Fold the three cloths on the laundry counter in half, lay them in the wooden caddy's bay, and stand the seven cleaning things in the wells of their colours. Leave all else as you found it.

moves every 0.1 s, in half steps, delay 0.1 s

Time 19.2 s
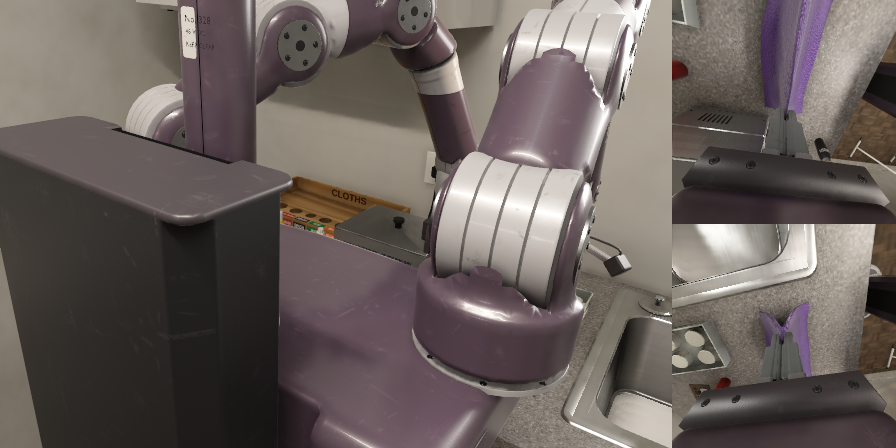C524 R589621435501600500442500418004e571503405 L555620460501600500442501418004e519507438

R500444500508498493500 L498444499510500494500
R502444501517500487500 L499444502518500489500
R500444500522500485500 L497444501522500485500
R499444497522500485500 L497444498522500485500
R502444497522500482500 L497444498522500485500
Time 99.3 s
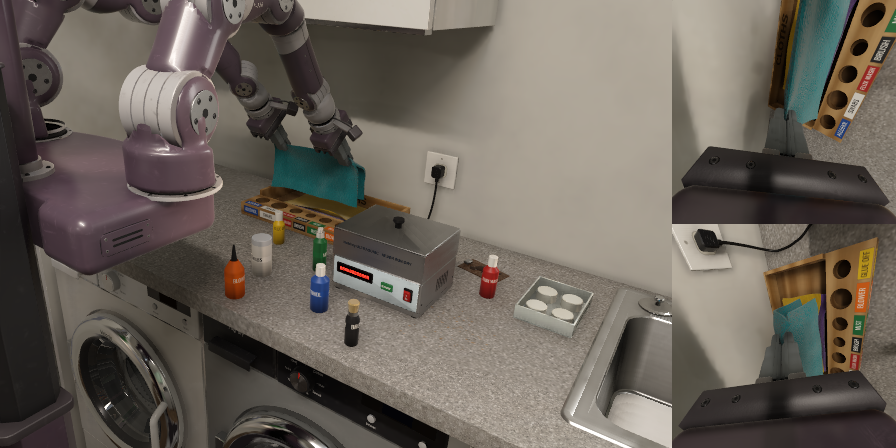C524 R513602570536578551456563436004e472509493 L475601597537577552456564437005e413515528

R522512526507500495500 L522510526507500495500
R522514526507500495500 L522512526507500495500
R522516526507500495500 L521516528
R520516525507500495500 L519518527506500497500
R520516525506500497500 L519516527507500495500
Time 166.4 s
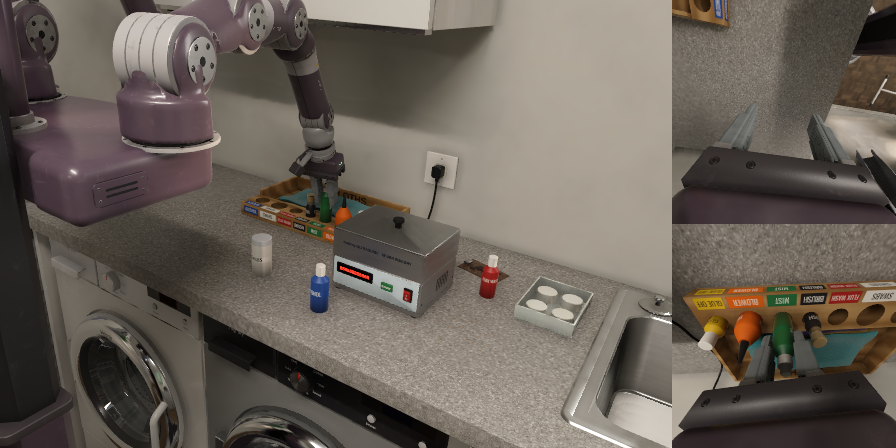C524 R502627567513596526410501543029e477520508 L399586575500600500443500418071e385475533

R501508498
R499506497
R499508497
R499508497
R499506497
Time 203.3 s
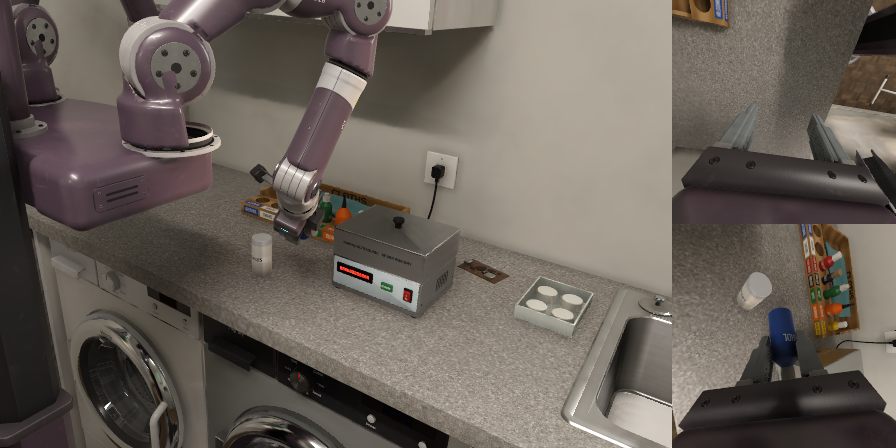C524 R487614500497570572537434566034e506508471 L399586575500600500443500418071e385475532

R480492546501474470500
R481492549501474470500
R480494551503474471500
R479494553503474471500
R480494555501474470500
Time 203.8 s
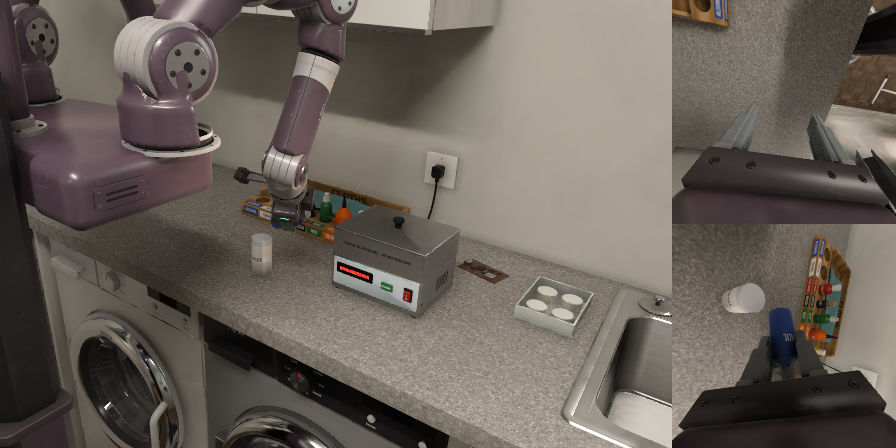C524 R482613515499570572499428570034e493506485 L399586575500600500443500418071e385475532

R480494555501476470500
R480494555501476470500
R481494554501474470500
R481494554498474471500
R482494552498476471500
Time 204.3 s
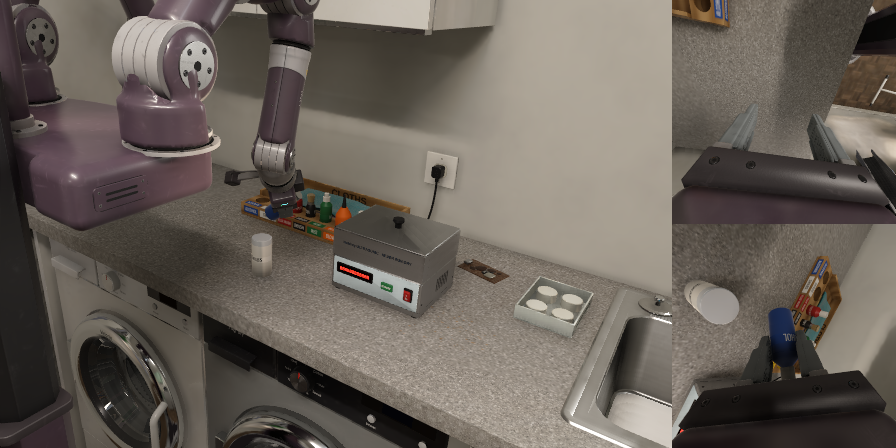C524 R477613528501570571467433566034e479504494 L399586575500600500443500418071e385475532

R482494552500476472500
R480496551500476472500
R481498549499476474500
R482498547499476474500
R483498550499476474500
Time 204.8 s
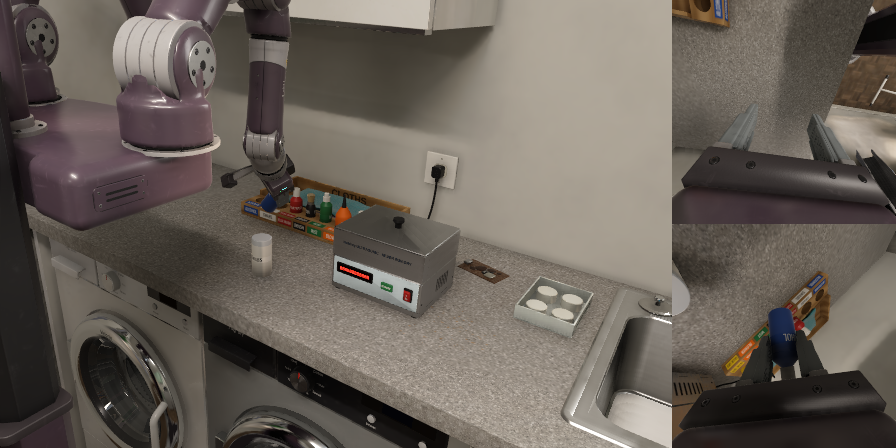C524 R473613542504570571438446557034e469503499 L399586575500600500443500418071e385475532

R480498551499476474500
R481498554499478474500
R481500554498476476500
R481500554500476477500
R479500553500476477500
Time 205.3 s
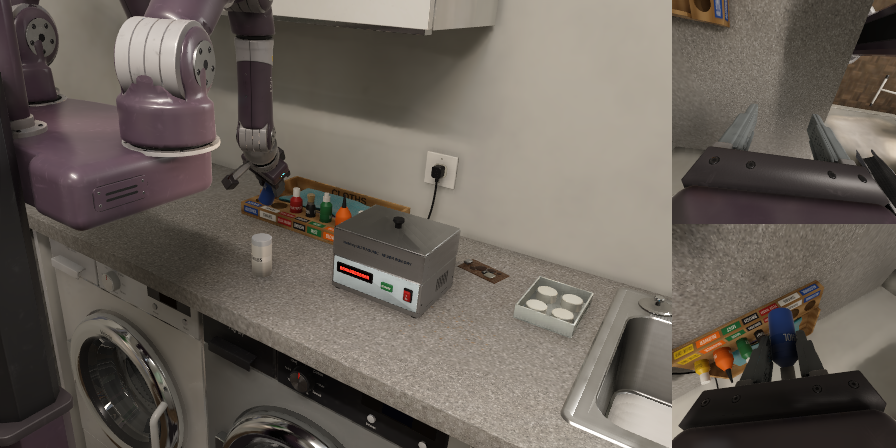C524 R468614558505571571415466540034e462505503 L398586575500600500443500418071e385475532

R482500552499478478500
R484502548499480478500
R484502548499480481500
R484502544499480481500
R486502540499482481500
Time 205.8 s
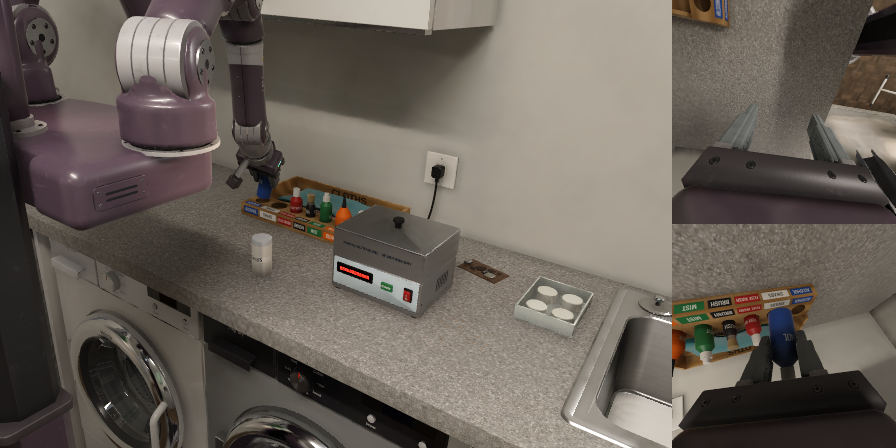C524 R464615571505571571405482524034e458509507 L398586575500600500443500418071e385475532

R487502539500482484500
R491502536500484484500
R493504533499484486500
R492504530500488488500
R493504528501490491500
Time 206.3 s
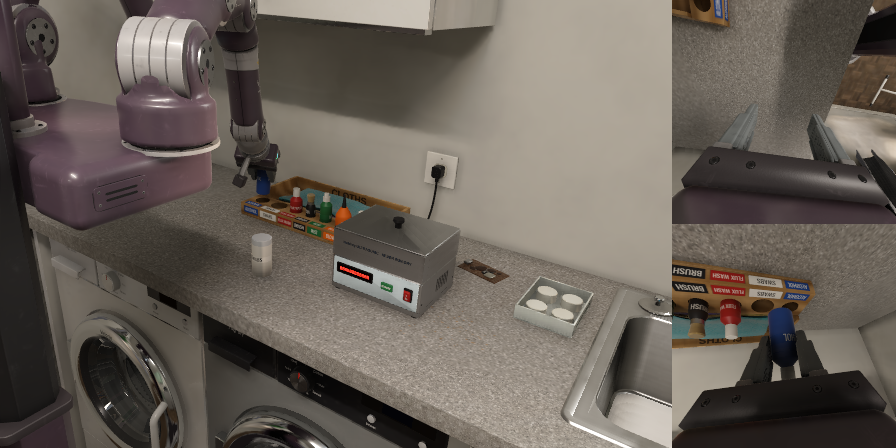C524 R461617581505571570401497510034e455514509 L398586575500600500443500418071e385475532

R494506527
R495508525
R495508525
R495508525
R494508522
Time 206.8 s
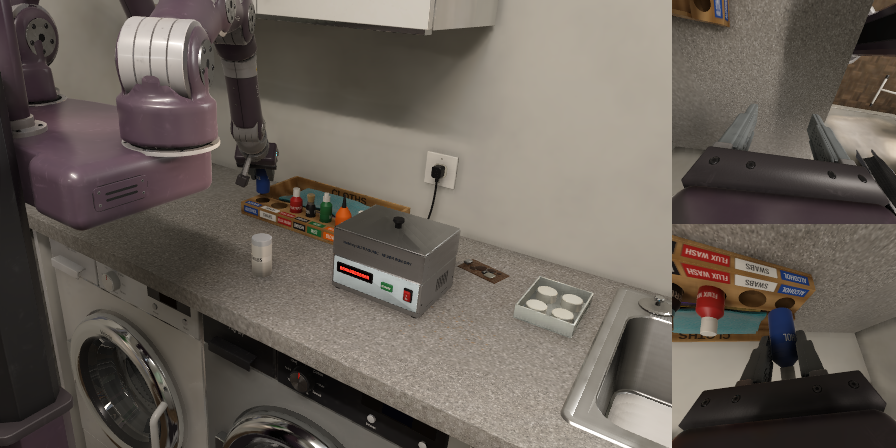C524 R460619589505571571400500506034e454521511 L398586575500600500443500418071e385475532

R496508519
R498508515
R500508512
R499508509
R500506507
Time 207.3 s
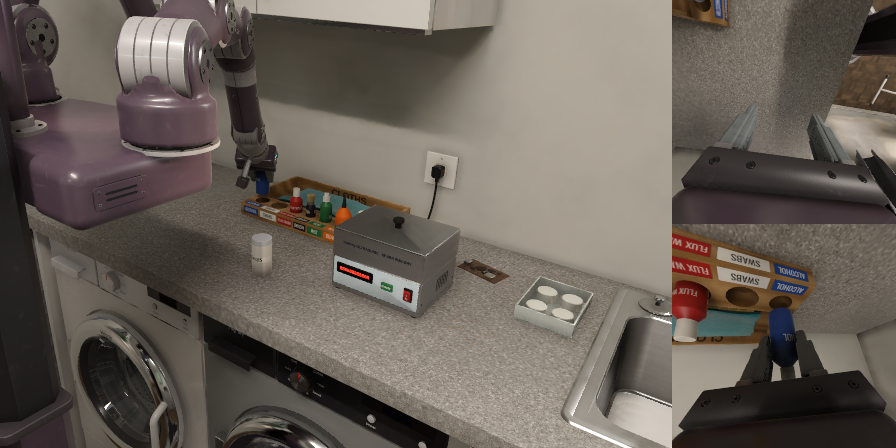C524 R459622594505571571400500506034e454526512 L398586575500600500443500418071e385475532

R501506505
R501508503
R500506504
R501506503
R502504501
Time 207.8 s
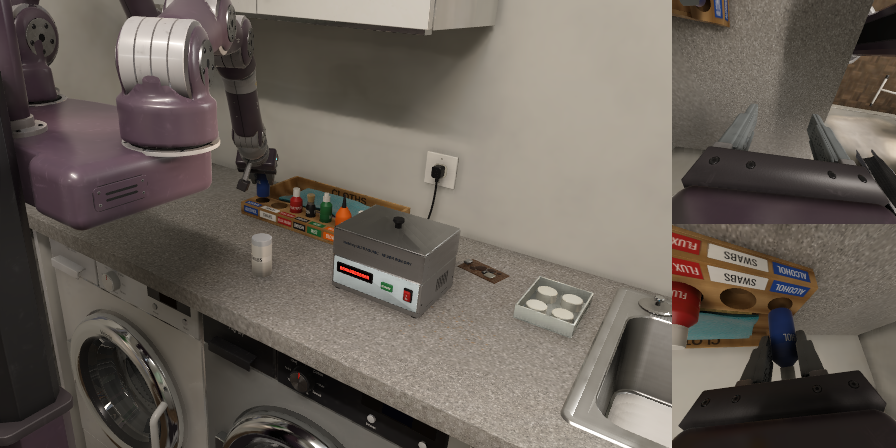C524 R459625597505571571400500506034e453530512 L398586575500600500443500418071e385475532

R501506498
R499504497
R499502497
hold
hold
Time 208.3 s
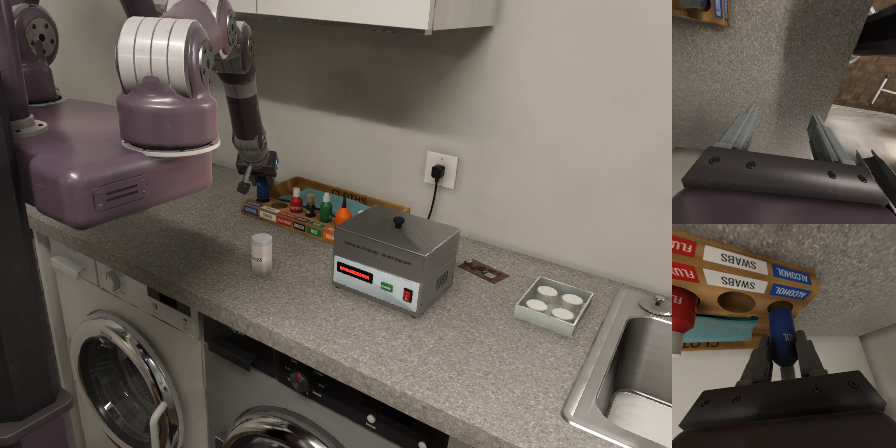C524 R459627597505571571400500506034e453532512 L398586575500600500443500418071e385475532

hold
hold
R502496497
R503496495
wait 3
R499498497
R499502497
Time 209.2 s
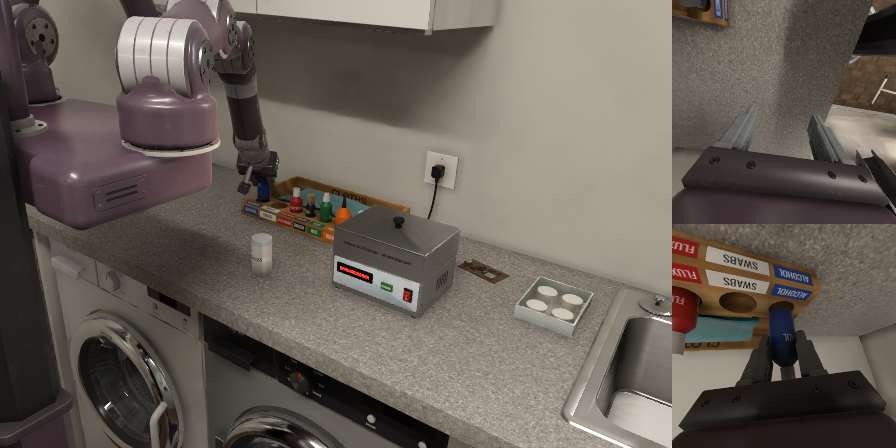C524 R460626597505571571400500506034e454531512 L398586575500600500443500418071e385475532

R498506496
R498506496
R500506496
R500506496
R502508497
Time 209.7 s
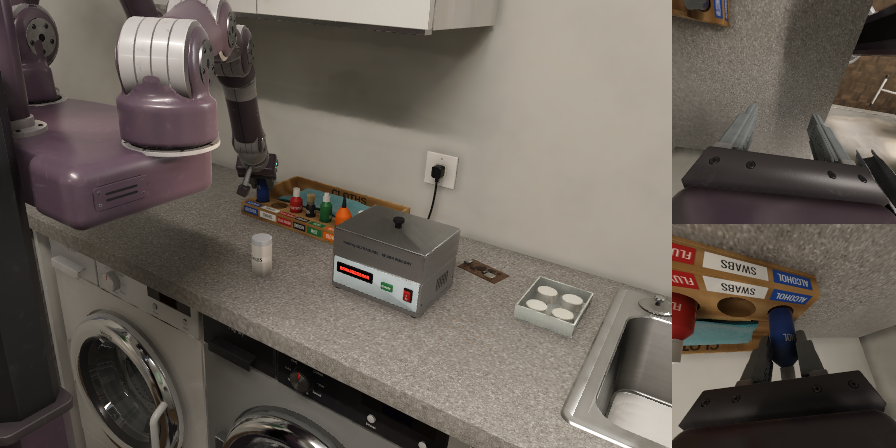C524 R459629597505571571400500506034e453534512 L398586575500600500443500418071e385475532

R499508497
R502508497
R502506497
R502506497
R500508496
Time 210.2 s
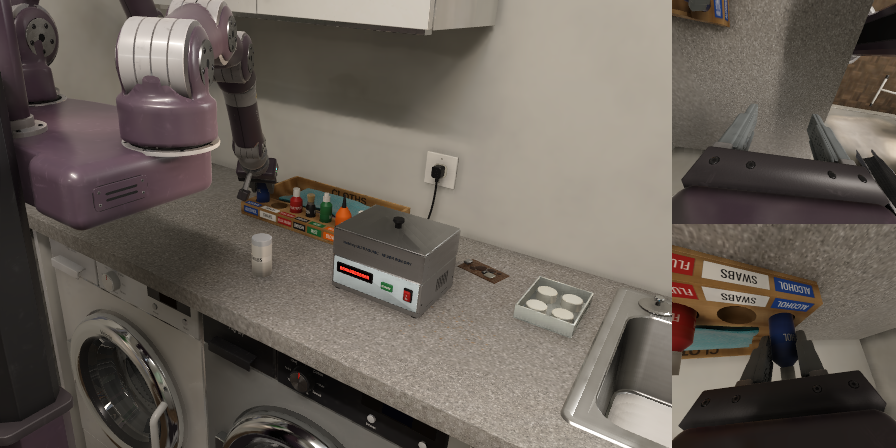C524 R459631597505571571400500506034e454537512 L398586575500600500443500418071e385475532

R500508496
R500506496
R502506497
R502508497
R502508497
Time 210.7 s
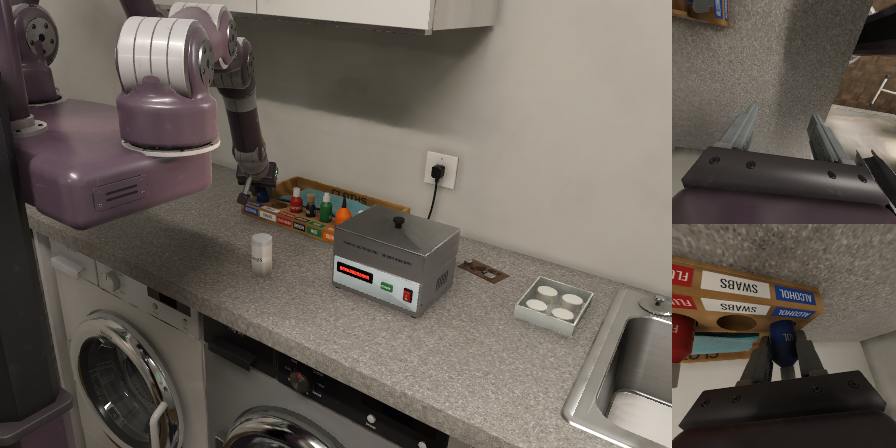C524 R459634597505570571400500506034e453539512 L398586575500600500443500418071e385475532

R500508496
hold
R500500496
hold
hold
R502500497498500499511
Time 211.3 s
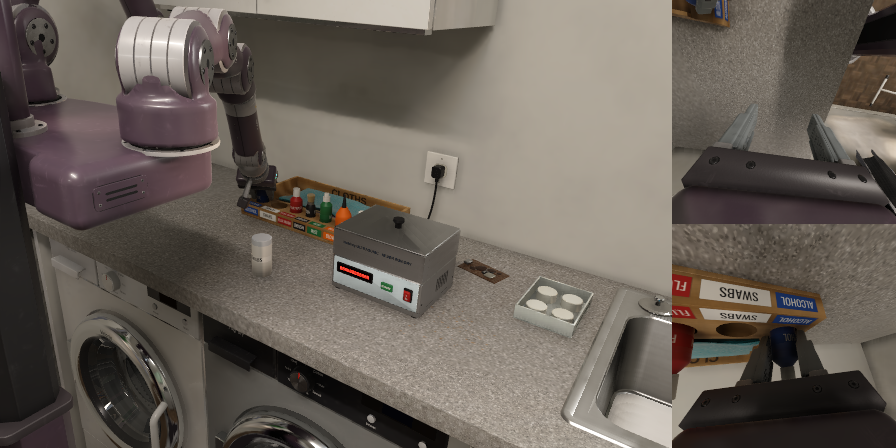C524 R459635597505570571400500506034e453541512 L398586575500600500443500418071e385475532

hold
hold
hold
hold
R501496498
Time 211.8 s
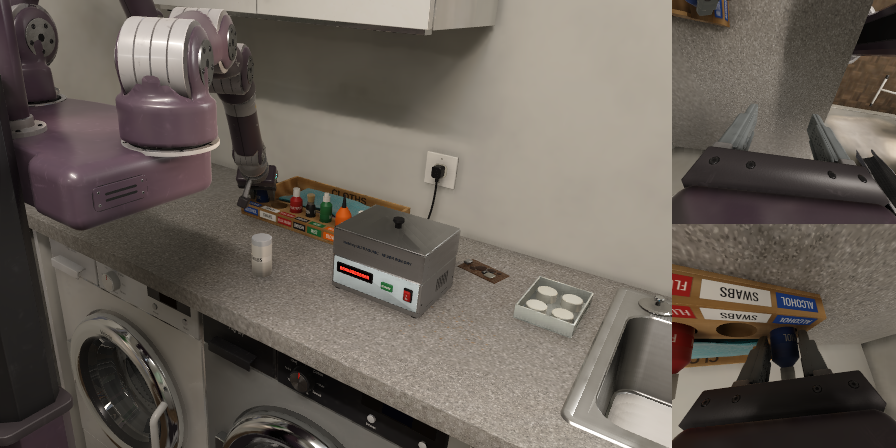C524 R459636597505571570400500506045e453541512 L399586575500600500443500418071e385475532

R499492497
R499488495
R499482490
R501474487
R500466479
